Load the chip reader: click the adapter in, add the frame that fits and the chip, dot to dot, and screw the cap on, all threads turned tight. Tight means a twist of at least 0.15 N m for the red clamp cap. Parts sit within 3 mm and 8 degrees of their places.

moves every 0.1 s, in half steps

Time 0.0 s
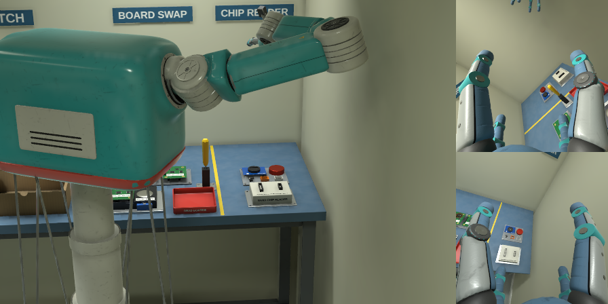C523 R529634731505550586591533475126t500427623i572500623m500572623r428500623e557599620 L420668773599508490490500401126t500573623i573500623m500427623r427500623e318682728

R500498498 L500498498
B495500502
B484500506
B469500513
B456499518
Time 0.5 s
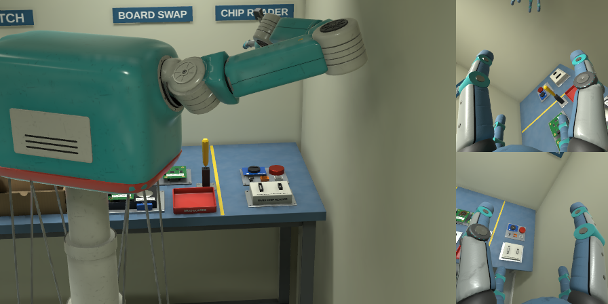C523 R527635727504550586591533476126t500427623i572500623m500572623r428500623e555599615 L416668767599508491491500400126t500573623i573500623m500427623r427500623e315682720

B448500522
R498496496 L498496496 B445500524
B449500525
R500498504 B456501524
B469501519
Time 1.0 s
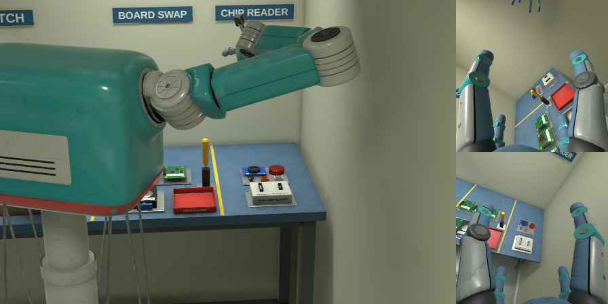C523 R513634705499550587593533482126t500427623i572500623m500572623r428500623e550599598 L400667737600508498498500400126t500573623i573500623m500427623r427500623e303682688

B484501514
L503502510 B496500507
B500500496
R502500504 B502500487
B503500477
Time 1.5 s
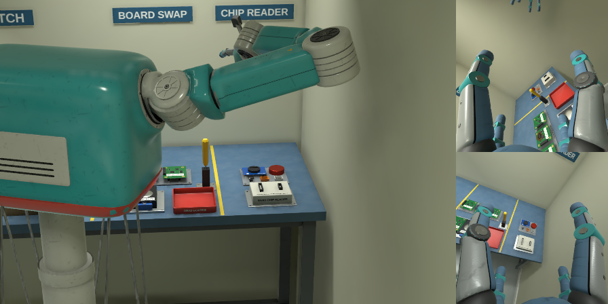C523 R513634704499550587593533483126t500427623i572500623m500572623r428500623e549599596 L400668737600508498498500400126t500573623i573500623m500427623r427500623e301682684

L499494492 B504499468
L502498498 B505498462
R504500501 B506498456
B507498451
B507496448
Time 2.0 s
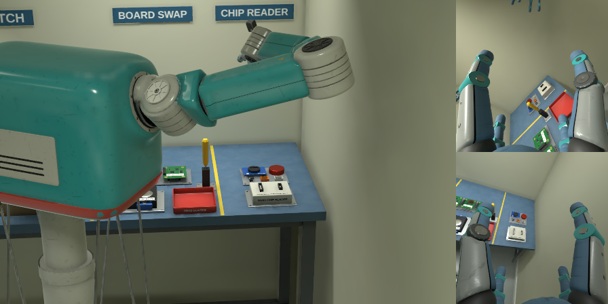C523 R524634690512550586589533469126t500427623i572500623m500572623r428500623e544600579 L417668739598508483483500402126t500573623i573500623m500427623r427500623e311682701

B508495446
L502498500 B508493442
R502498500 B509492439
B510491436
B510489438
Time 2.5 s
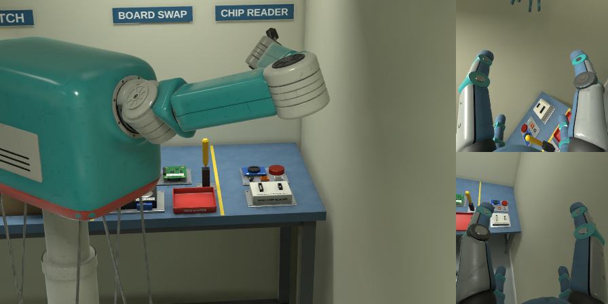C523 R537634664533550580579533448126t500427623i572500623m500572623r428500623e529600553 L446667738591508459459500409126t500573623i573500623m500427623r427500623e333682727

B511487435
B512486430
L502498500 B513484431
B513482434
R500498500 L500498500 B512481434
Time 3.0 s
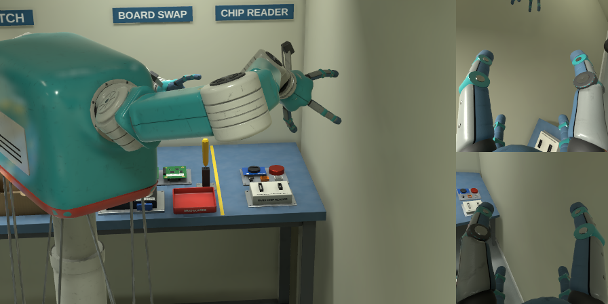C523 R545634630556550566559533426126t500427623i572500623m500572623r428500623e504600526 L481668728574508433433500426126t500573623i573500623m500427623r427500623e369682751

B512479434
R500498498 B512477435
B511475435
B510474434
B510472435
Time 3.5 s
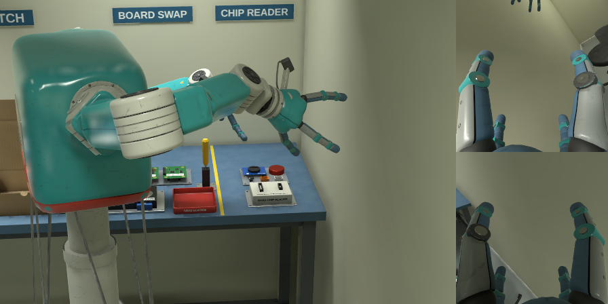C523 R542634595573550546533533412126t500427623i572500623m500572623r428500623e471600509 L512667708550508414413500450126t500573623i573500623m500427623r427500623e413682765

B510469439
B509468440
B508467443
B508464446
B507462451
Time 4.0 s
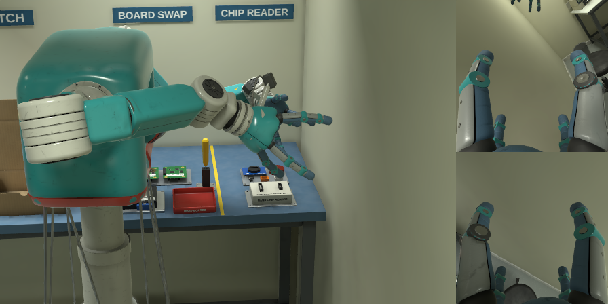C523 R532634566583550524507533406126t500427623i572500623m500572623r428500623e439600503 L534668683524508403403500476126t500573623i573500623m500427623r427500623e456682765

B506461455
B506459459
B507457464
B508455469
B509454474
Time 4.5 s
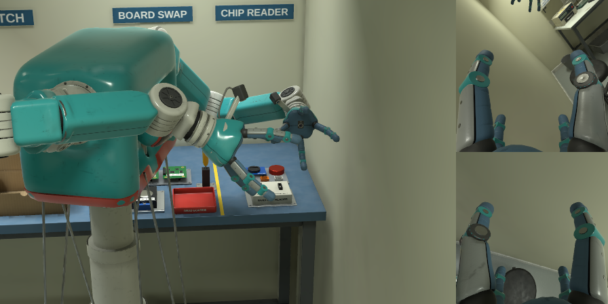C523 R517634547586550506487533406126t500427623i572500623m500572623r428500623e413600505 L545668661503508400400500497126t500573623i573500623m500427623r427500623e486682757

R500498500 B509454480
B510453486
B509452491
R502498500 L500498500 B508451497
B507451502
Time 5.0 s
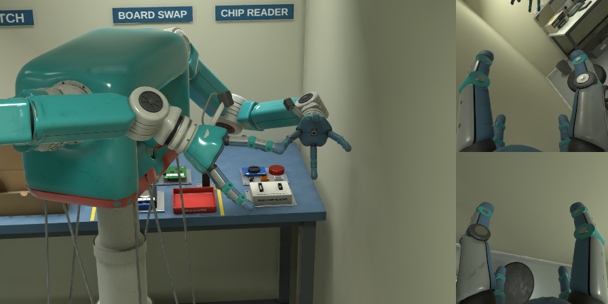C523 R511634539586550498479533408126t500427623i572500623m500572623r428500623e401600508 L549668650493508401400500507126t500573623i573500623m500427623r427500623e500682751

B506450505
hold
hold
hold
hold
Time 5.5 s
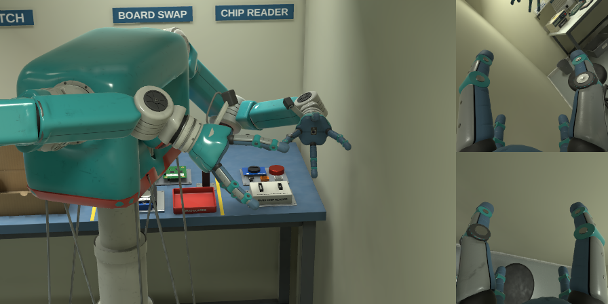C523 R513634540587550499480533408126t500427623i572500623m500572623r428500623e404600507 L549668652495508400400500505126t500573623i573500623m500427623r427500623e499682752

hold
hold
hold
B500500500
L496502502502500502500
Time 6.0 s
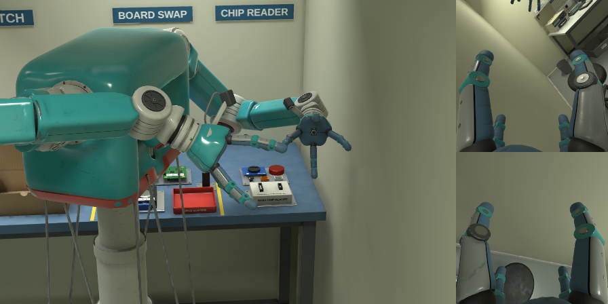C523 R511634539586550498478533408126t500427623i572500623m500572623r428500623e402599507 L549668650493508401400500507126t500573623i573500623m500427623r427500623e500682751

L492510503507500505500
R503498506500498500500 L494524517513496510500
R511498505 L497536521518494514500e489492522
R502496502 L491544521522494517500e488492520
R490496499 L485552522527494521500e493488521
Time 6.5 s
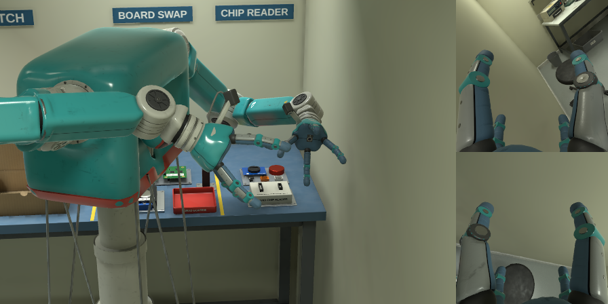C523 R514634541587550500481533407126t500427623i572500623m500572623r428500623e404599507 L547677656497523403401487500126t500573623i573500623m500427623r427500623e497680756

R490496497 L483562526533492524500e495482527
R496498499500502500500 L486572536538488528500e494478531
L488578548540484531500e490474535
R498498500 L483582559542480531500e489470538
L479584571546474532500e485466542
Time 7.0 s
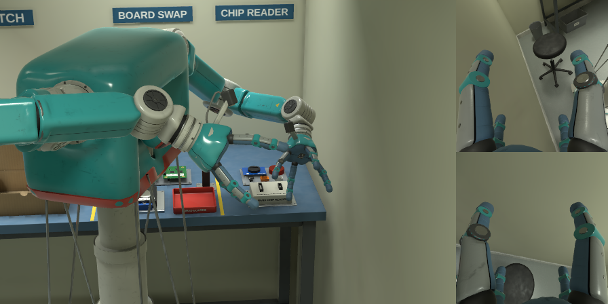C523 R513634540587550499480533408126t500427623i572500623m500572623r428500623e404599507 L544697667499553415408466480126t500573623i573500623m500427623r427500623e495674765

L478584581548468532500
L479582591550464530500
L478576601552460528500e485454542
L475570610551456524500e485450542
L474560614549452518500e483448538
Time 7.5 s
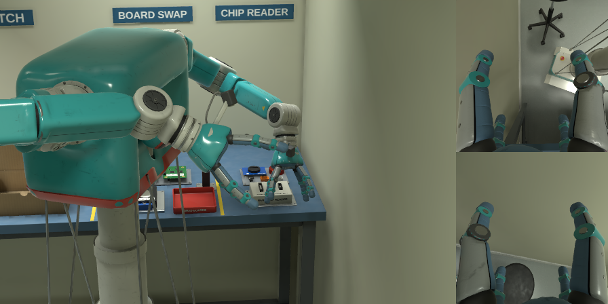C523 R513634540587550499480533408126t500427623i572500623m500572623r428500623e404600507 L538720693504586449433464435126t500573623i573500623m500427623r427500623e490663776

L475550620548450512500e482448534
L475540624547448508500e484446532
L475530622545448502500e487446528
L476518618540450497500e489444524
L478508616537452493500e489444522
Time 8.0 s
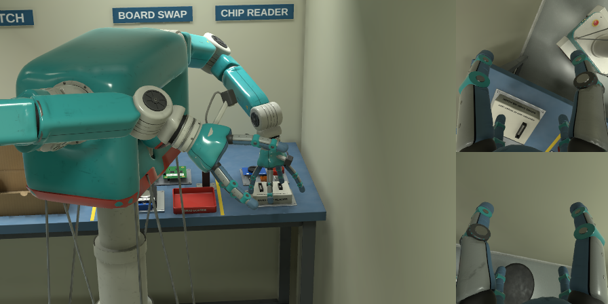C523 R513634540587550499480533408126t500427623i572500623m500572623r428500623e404600507 L531731730514599496478499402126t500573623i573500623m500427623r427500623e486648785

L480500611535454488500e488446518
L480492599530458484500e488450516
L483484591526462483500e491452511
L484482583522466481500e493452509
L487478572520470479500e495456507
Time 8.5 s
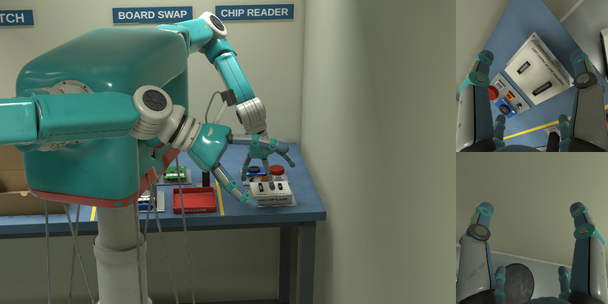C523 R513634540587550499480533408126t500427623i572500623m500572623r428500623e404599507 L526728756525593528515524404126t500573623i573500623m500427623r427500623e483633789

L488478562518474480500e497464504
L489478554514478482500e496470502
L491478543510484485500e496470502
L492480535508488487500
L495484527505490489500
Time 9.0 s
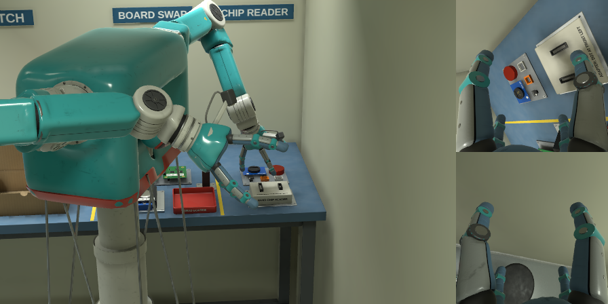C523 R513634540587550499480533408126t500427623i572500623m500572623r428500623e404600507 L524723769532585542535531411126t500573623i573500623m500427623r427500623e482625789

L496488519503492492500
L497492510
L499496504502498498500
hold
hold
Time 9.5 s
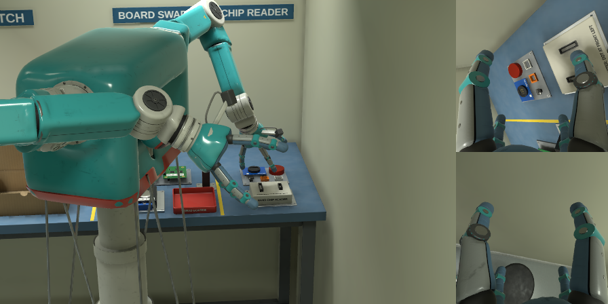C523 R513634540587550499480533408126t500427623i572500623m500572623r428500623e404600507 L524722771534583544539530413126t500573623i573500623m500427623r427500623e481623789

L500498500
hold
hold
L500496500
hold
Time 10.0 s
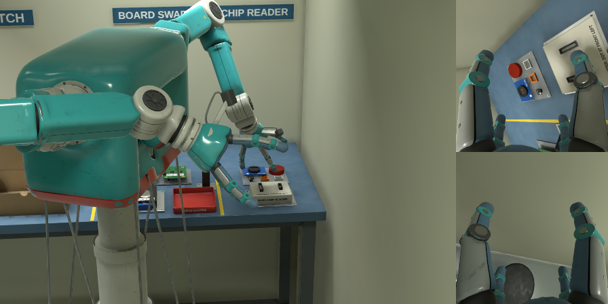C523 R513634540587550499480533408126t500427623i572500623m500572623r428500623e404600507 L524721771534583544539530413126t500573623i573500623m500427623r427500623e482623789

hold
hold
L497502510497502504500t500492500i492500500m500508500r508500500
L495506523491506509500t500488500i488500500m500512500r512500500
L492512535487508512500t500489500i489500500m500511500r511500500
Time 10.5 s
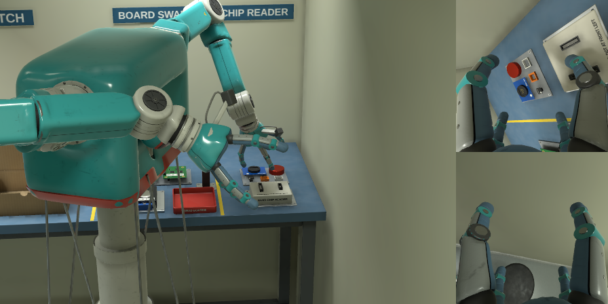C523 R513634540587550499480533408126t500427623i572500623m500572623r428500623e404600507 L523723774531586540535528411113t500563623i563500624m500437624r437500624e482620789

L491514543484508516500t500492499i489500499m500511499r511500499
L492514547482510518500t500494500i489500500m500511500r511500500
L494516547482510518500t500495500i489500500m500511500r511500500
L492516547482510516500t500495500i488500500m500512500r512500500
L492516547482510516500t500493500i488500500m500512500r512500500
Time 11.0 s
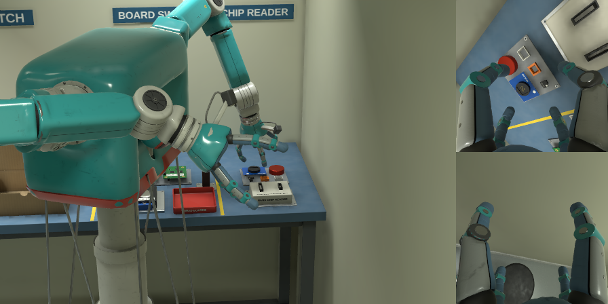C523 R513634540587550499480533408126t500427623i572500623m500572623r428500623e404600507 L521728786519596523523518404087t500553623i547500623m500453623r453500623e482612788

L492516547482508516500t500492500i488500500m500512500r512500500
L493514543482508516500t500491500i488500500m500512500r512500500
L493514541484510516500t500491500i488500500m500512500r512500500
L493514541486510516500t500491500i495500500m500505500r505500500
L495516539486508514500t500488500i495500500m500505500r505500500
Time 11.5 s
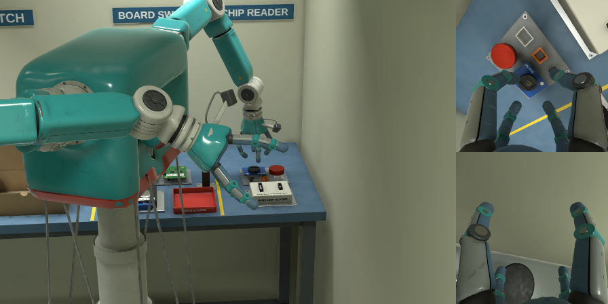C523 R513634540587550499480533408126t500427623i572500623m500572623r428500623e404600507 L519732797507599509515507401060t500541623i532500623m500468623r468500623e482614788

L495522539484508514500t500488500
L494528531485508512500t500492498i485500496m500515496r515500496
L496530515t500498500i499500500m500501500r501500500
L496524502496502502500t500499500
hold
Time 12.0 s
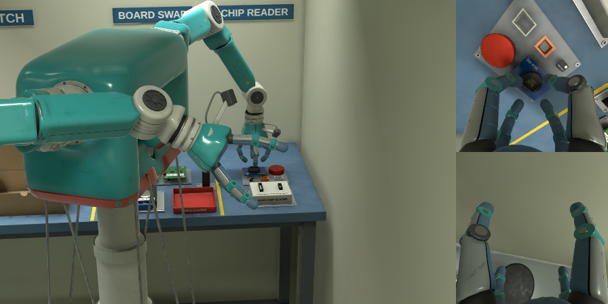C523 R513634540587550499480533408126t500427623i572500623m500572623r428500623e404600507 L518739803499600499510499400044t500530623i527500623m500473623r473500623e481625790

L500500500
Li501500500m500499500r499500500
hold
L498506500502500500500
L500520500
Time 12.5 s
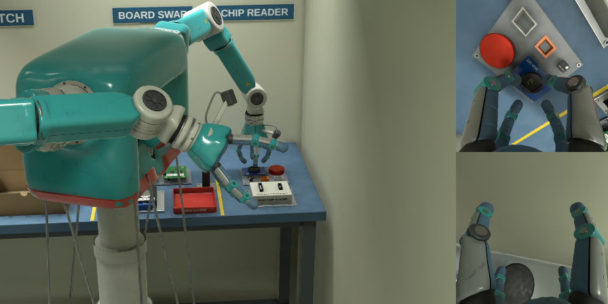C523 R513634540587550499480533408126t500427623i572500623m500572623r428500623e404600507 L518741803499600499509499400045t500529623i529500623m500471623r471500623e481626790

L500530500
L500532500
L500526500
hold
hold
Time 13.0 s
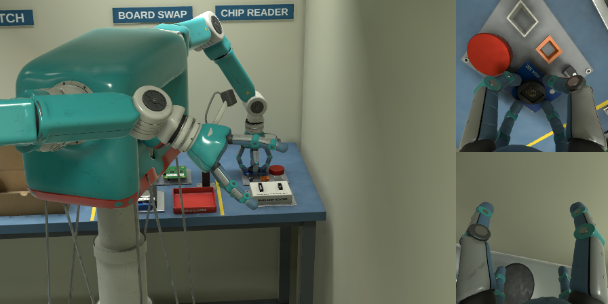C523 R513634540587550499480533408126t500427623i572500623m500572623r428500623e404600507 L518747803499600499509499400045t500529623i529500623m500471623r471500623e481632789

hold
Lt500497500i497500500m500503500r503500500
Lt500496500i495500500m500504500r505500500
Lt500496500m500505500
Lt500496500i495500500m500505500r505500500
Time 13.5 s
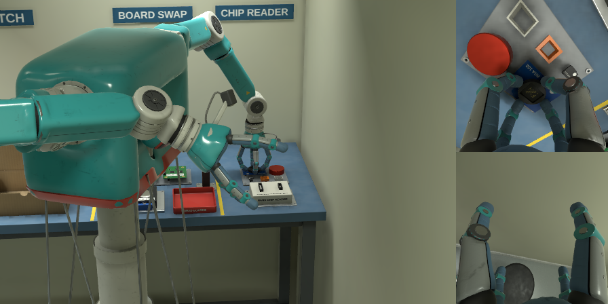C523 R513634540587550499480533408126t500427623i572500623m500572623r428500623e404600507 L518747803499600499509500400039t500526623i526500623m500474623r474500623e481632789

Lt500496500m500505500r505500500
L500502500t500497499i495500498m500505498r505500498
L500500500t500495498i491500497m500509497r509500497
L501480496m500508497
L502456488i492500497r508500497
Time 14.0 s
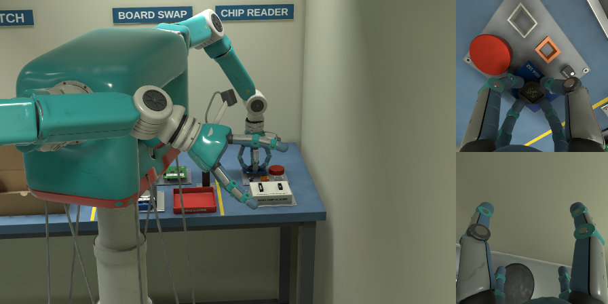C523 R513634541587550499480533408126t500427623i572500623m500572623r428500623e404600507 L518744802499600499510499400036t500525623i524500623m500475623r475500623e481631789

L509446463
L516452434500500502500
L520462417
L522468415
L521474413
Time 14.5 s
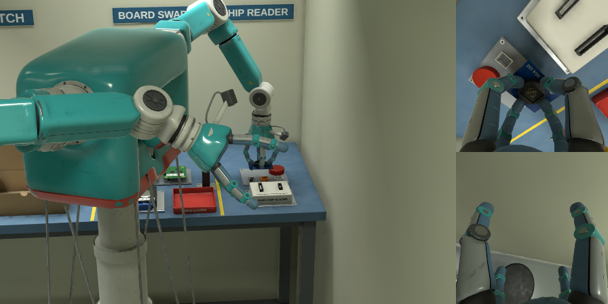C523 R513634540587550499480533408126t500427623i572500623m500572623r428500623e404600507 L522734786499600500509500400036t500525623i524500623m500475623r475500623e484620788

L521480411498500498500
L523490408
L523498410
L519504427
L513508446
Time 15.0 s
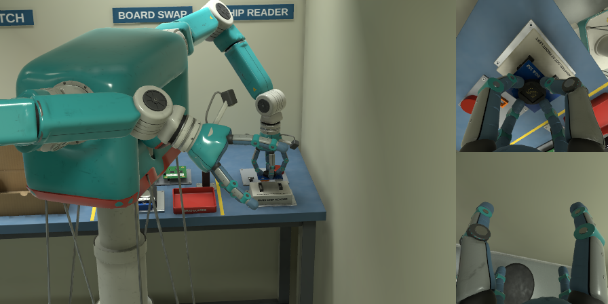C523 R513634540587550499480533408126t500427623i572500623m500572623r428500623e404600507 L529733761499600499509499400036t500525623i524500623m500475623r475500623e488624787

L504508471
L501502490
hold
hold
L498500502
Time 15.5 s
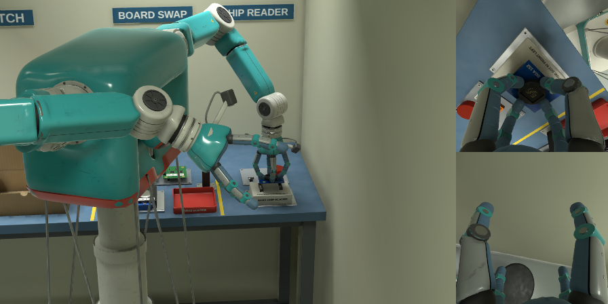C523 R513634540587550499480533408126t500427623i572500623m500572623r428500623e404600507 L529734759499600499509499400036t500525623i524500623m500475623r475500623e489627787

L499504504498498500500
L496508502498496500500
L498510502
L498510502
L500510500
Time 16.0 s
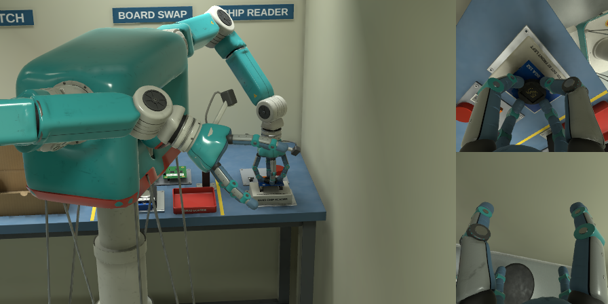C523 R513634540587550499480533408126t500427623i572500623m500572623r428500623e404600507 L529737760499600498511498401036t500525623i524500623m500475623r475500623e489629787

L500510500
L500508500
L498510500
L498514500
L498516500
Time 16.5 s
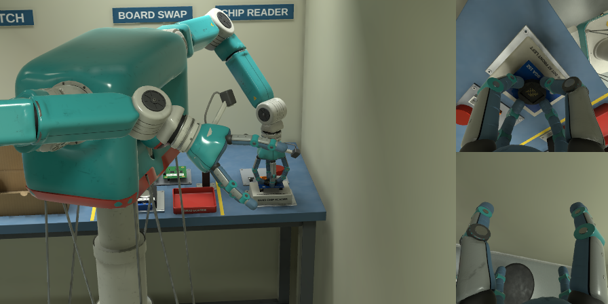C523 R513634540587550499480533408126t500427623i572500623m500572623r428500623e404600507 L529738759500600498511498401036t500525623i524500623m500475622r475500622e489631787

L498520500500500500500
L498524502
L500528502
L500528500
L500500502
